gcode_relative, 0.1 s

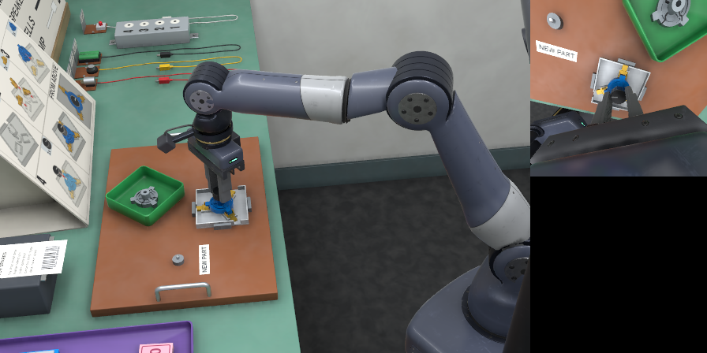R 477 348 67, 0 0 -100, 100 -1 0, 26. Base. Camera -373 848 934, 62 -44 -65, -61 -79 -5

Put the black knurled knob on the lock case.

G91 G1 X0.0 Y0.0 Z0.0 A0.0 B0.0 C-11.7 S16.1
